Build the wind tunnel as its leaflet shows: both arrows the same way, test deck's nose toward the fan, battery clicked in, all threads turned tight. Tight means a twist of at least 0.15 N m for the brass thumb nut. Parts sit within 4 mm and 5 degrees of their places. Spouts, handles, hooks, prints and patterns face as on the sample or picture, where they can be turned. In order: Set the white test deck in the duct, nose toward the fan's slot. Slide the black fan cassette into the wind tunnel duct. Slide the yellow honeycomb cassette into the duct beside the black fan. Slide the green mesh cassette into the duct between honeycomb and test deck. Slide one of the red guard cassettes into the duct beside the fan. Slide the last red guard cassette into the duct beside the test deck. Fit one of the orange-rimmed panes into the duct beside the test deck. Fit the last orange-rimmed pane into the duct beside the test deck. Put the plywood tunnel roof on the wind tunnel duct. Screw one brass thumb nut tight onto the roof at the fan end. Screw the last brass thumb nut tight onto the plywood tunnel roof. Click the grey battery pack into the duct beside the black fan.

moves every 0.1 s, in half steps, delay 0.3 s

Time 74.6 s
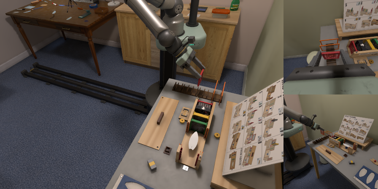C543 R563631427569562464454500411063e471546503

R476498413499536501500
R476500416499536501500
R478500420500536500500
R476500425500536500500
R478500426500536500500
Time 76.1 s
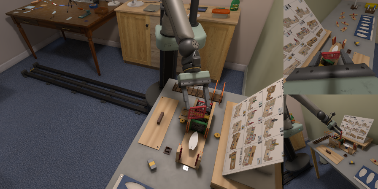C543 R544627364506562422400501493063e516533478

R477500418499534501500e539566451
R470510414501532501500
R478518432501528501500
R485522457500522500500
R492518479500514500500
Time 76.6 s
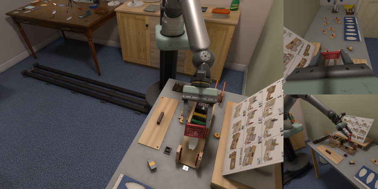C543 R537626342479562424404500526063e536544467

R494516492500510500500
R499508499
hold
hold
hold
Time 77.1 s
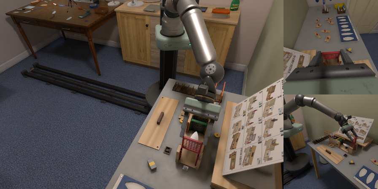C543 R534631334468562429409500542063e538560458

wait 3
R500502500
R499506499
R499510499
R499510499
R500510500
R500510500
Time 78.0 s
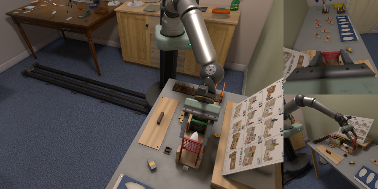C543 R534631334468562429409500542063e538560458

R500510500
R500508500
R500506500
hold
hold
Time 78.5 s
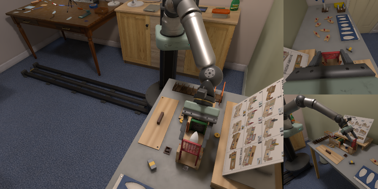C543 R534634334468562429409500542063e539562457

hold
R501514499
R501528499
R500536500
R499534501
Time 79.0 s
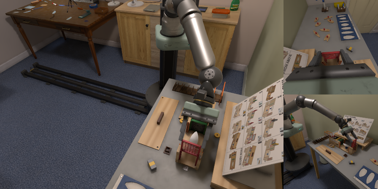C543 R534635334468562429409500542063e539562457

R500528500
R500522500
R500516500
R500510500
R500506500
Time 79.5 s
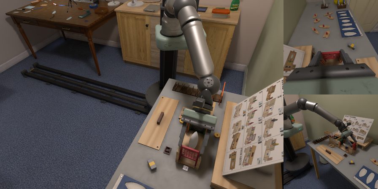C543 R534644333468562429409500542063e540567456

hold
hold
R500502500501500501513
hold
hold
R500502497
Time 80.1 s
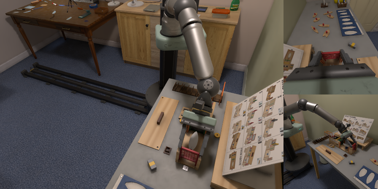C543 R534646334468562429409500542063e540569455

R499490499
R500474500
R506464514
R522468536504500498500
R538478559507500495500
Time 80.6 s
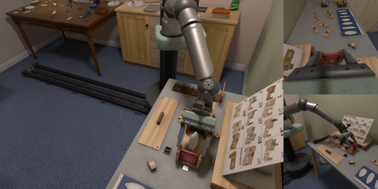C543 R534645333467562429409500541076e540568455

R549492574508500497500e526430531
R554500584510500495460e531434534
R555504585511500494460e523440534
R554502586512500495460
R555504588514502496471
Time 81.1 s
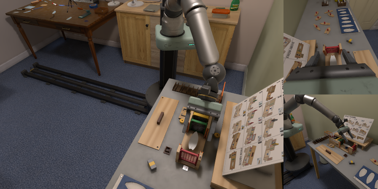C543 R542639345469566431409500541076e543553461

R558504588514502494500
R557504586514500494500
R554504586514500494500
R558504588514500494500
R557504586515500495500
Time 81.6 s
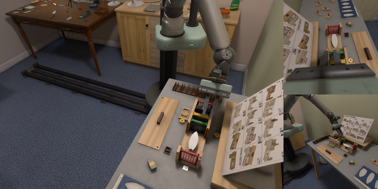C543 R557639369472574439409500542017e548538471

R557502586515500495500
R557502586514500494500
R555502588512500495500
R555504585512500495500
R554504584510500495500
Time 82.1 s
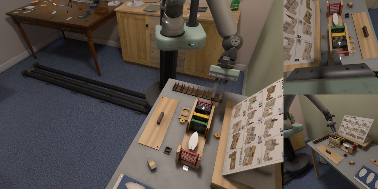C543 R573640394477583449409500541017e551529479

R548504575508500497500
R541506562507500498500
R529510542506500497500
R517512526
R506510511503500500500
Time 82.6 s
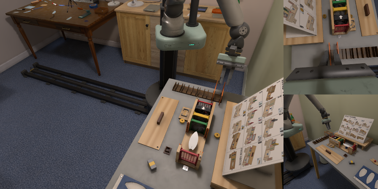C543 R587641417480588457409500541017e555523486

R503504503503500500500
hold
hold
R500500500
hold
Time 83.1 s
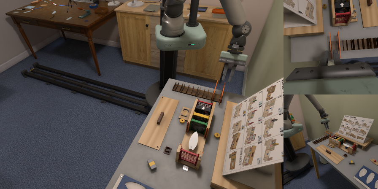C543 R592643424482590460409499541017e557523487

hold
R497518492
R492534485500502500500
R492540482
R492534485499500499500
R492530488
R495522490
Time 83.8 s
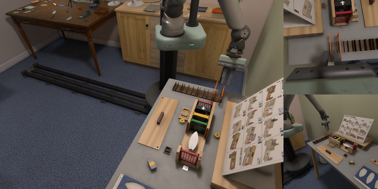C543 R591648421481590461409499542017e558525484

R498512496
hold
R500500500
R500500500500500500483
hold
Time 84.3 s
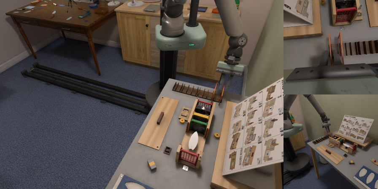C543 R590654419482590460409500542017e559529480

hold
hold
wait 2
R500482500
R500460500
R500438500
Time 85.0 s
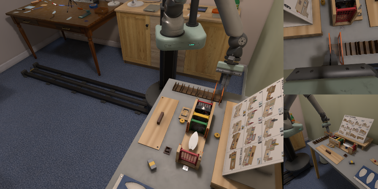C543 R590654419482590460409500542002e559529480

R500424497e481462536
R494418486
R486426471499500501500
R469452445
R458478421
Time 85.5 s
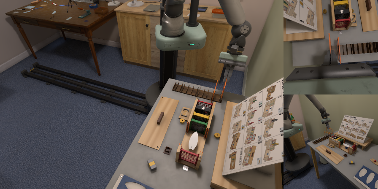C543 R589638418482590460409500542002e555523486

R450496409497500500500
R450500409
R450500409496500502500
R450500409
R452498410496500502500
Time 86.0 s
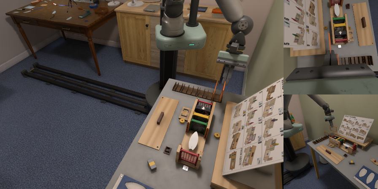C543 R579629399481589459409500542002e547523484

R453498409
R451500408496500502500
R450502409e489554461
R450502412
R454502413496500502500
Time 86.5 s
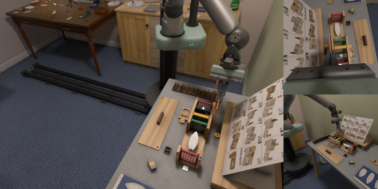C543 R565629374480588457409500542002e540535472

R461508427
R470514446
R481516467
R493516483
R500510494
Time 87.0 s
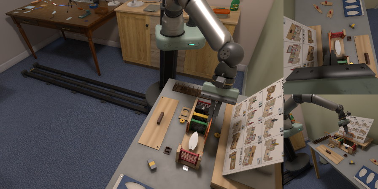C543 R553631351479587456409500542002e538553461

hold
hold
hold
hold
hold
hold
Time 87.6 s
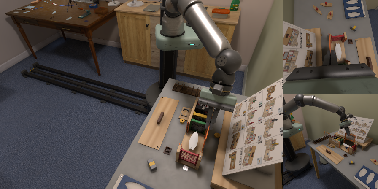C543 R551634348479587455409500542002e538560458

R500504503499498501500
R500508503
R501512501
R501514501
R502510504
R502506507
R502508504501498499500
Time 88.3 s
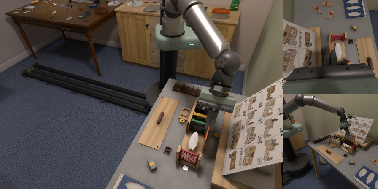C543 R551636348479586454409500541002e538560458

R501514501504498498500
R501510501504500498500
hold
hold
R500518500506500497500
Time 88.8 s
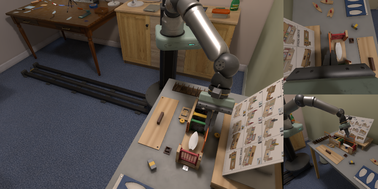C543 R551638349480587455409500541002e537561458

R499534499510500495500
R500546497508500497500
R500548500504500498500
R500540500
R500530500
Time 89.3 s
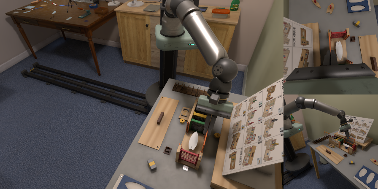C543 R551643348481589458409500541002e537565456

R500520500
R500516500
R500508500
hold
hold
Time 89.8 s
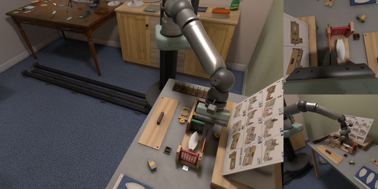C543 R551652348482590459409500541002e537571455

R500502500500500500516
hold
hold
hold
R500488500
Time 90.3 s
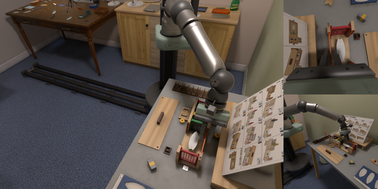C543 R551653348482590460409500541018e537572454

R500472500
R503456508
R510444525501500499500e495442517
R521448548e496420529
R532472575503500500500e499412537
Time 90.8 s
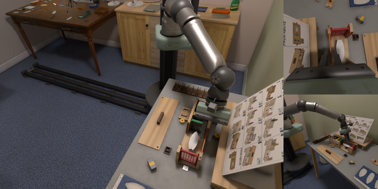C543 R551649348482590459409500541018e537570455

R536492592
R537498596504500498500
R537502596
R539502594504500498500
R540500593
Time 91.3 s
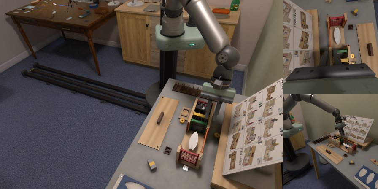C543 R559640367482590461409500541018e537549463

R539500594504500498500
R539502594e526452540
R539502594503500500500e530456541
R539500594503500500500e526462540
R537500593504500498500e523466540
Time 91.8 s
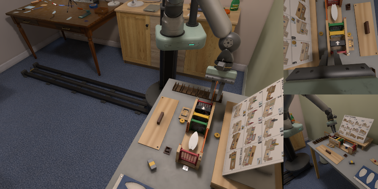C543 R569640393484591463409501541018e540533475

R535502583
R529506569
R520508550
R511508529503500500500
R506508514
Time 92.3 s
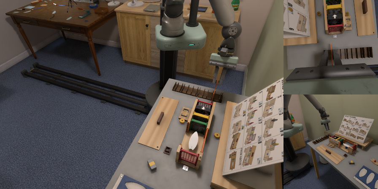C543 R580641418485592464409500541018e548522486

hold
hold
R500500500
hold
hold
R497518494500502500500
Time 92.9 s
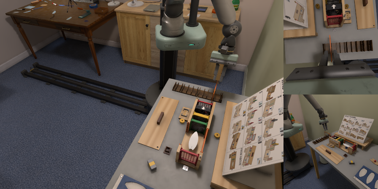C543 R582642424485593466409500541018e550520488

R495536488
R493540483
R494534486
R495530490
R497524492
R498512496
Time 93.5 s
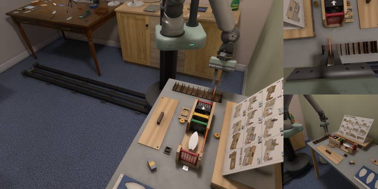C543 R581649422484593466409500542018e551524484

R499502499500502500500
hold
R500500500500500500482
hold
hold
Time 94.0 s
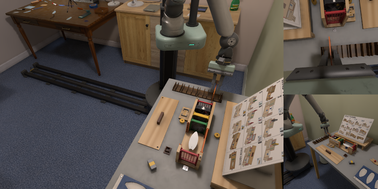C543 R580654420484593466409500542018e552527481

hold
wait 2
R500482500
R500460500
R500438500
R498424496
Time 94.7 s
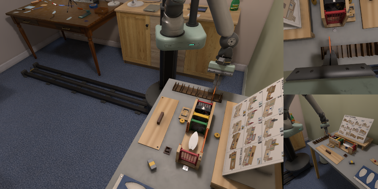C543 R580653420484593466409500542002e552527481

R488418484
R476424464
R460452443499500501500
R447480425
R441496417497500500500e476524470
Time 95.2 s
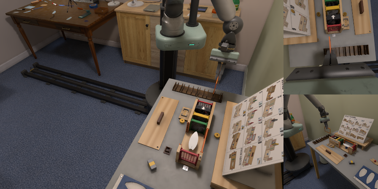C543 R578634417484593466409500542002e546519489

R439500415496500502500
R441500417496500502500
R441500417
R441498417496500502500
R441500417
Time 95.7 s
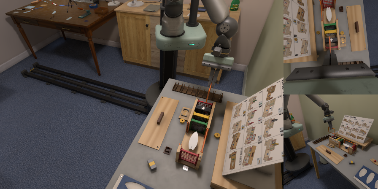C543 R563629396483592464409500542002e538523484

R441500417496500502500
R441500417
R442500418497500500500
R443504419
R453508433
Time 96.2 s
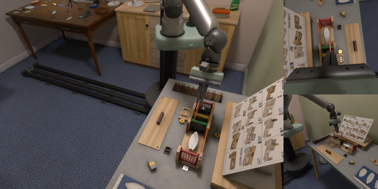C543 R546629373482591462409500542002e529536473

R463514448496500502500
R479516470
R491514486
R497508494e507504495
hold
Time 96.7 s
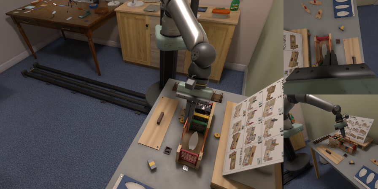C543 R533632354482590461409500542002e524553463

hold
hold
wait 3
R503504500500498500500
R503510500
R501514501
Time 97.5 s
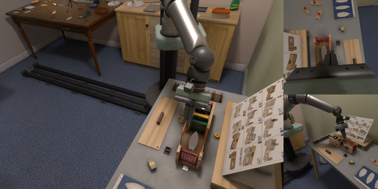C543 R532633353482590460409500542002e525555462

R501512501
R502508504
R503506506
R502508504501500499500
R500516500504500498500
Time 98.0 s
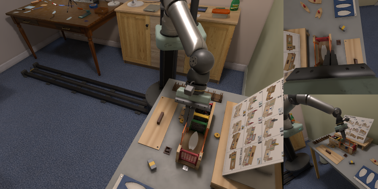C543 R533636354482590460409500541002e525556461

R499530499508500497500
R500536497510500495500
R500546497508500497500
R500548497
R501540499
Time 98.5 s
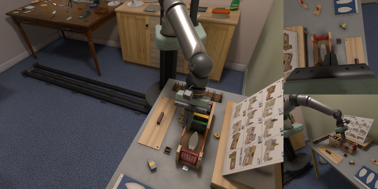C543 R533642353484592464409500541002e525561459

R500528500
R500522500
R500516500
R500508500
hold
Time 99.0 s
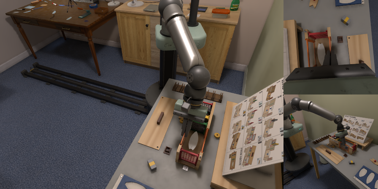C543 R533652353484593466409500541002e525567457

hold
R501502499500500500516
hold
R499502499
R497500500
R499490501
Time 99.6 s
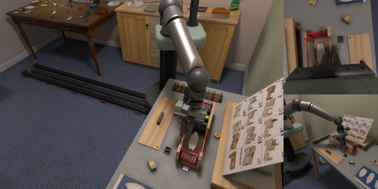C543 R533653353484593466409500541018e525568457

R500470500
R495452512
R485440532497500500500e482428529
R473450557496498502517e473408545
R463474580496498502500e468404557
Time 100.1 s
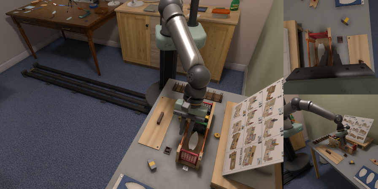C543 R533649353484593466409500541018e525566457

R458494594496498502500
R456500600496498502500
R457510596496498502500
R456528587494500503500
R465544566497500503500
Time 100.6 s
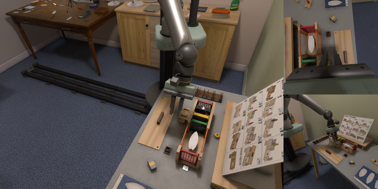C543 R522640376483590461408500540030e516538474

R478554534499498501500
R486550509499498501500
R493536499
R497520497e515510486
Re512502495
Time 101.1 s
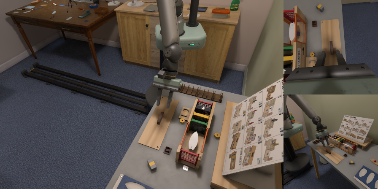C543 R514650390482589457408500539035e517532478

hold
hold
hold
hold
R497516492
R492532485499502501500
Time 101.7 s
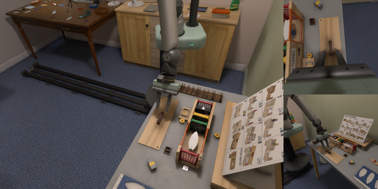C543 R513654390482589457408500539035e520535476

R492538482
R495534482
R492530485
R495522490
R498510496
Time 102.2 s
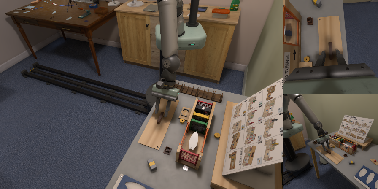C543 R512660387481588457408499539035e521539472

hold
hold
R500500500500500500474
hold
hold
hold
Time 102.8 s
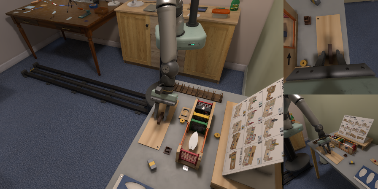C543 R511664385481588457408499539035e520544469

hold
R500498500500500500496
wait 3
R500482500
R500462500
R500440500
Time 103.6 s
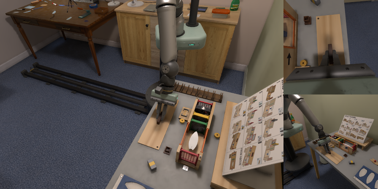C543 R511664385481588457408500539012e520544469

R501426499
R503418500
R510422495
R538442475
R567468458500502500500
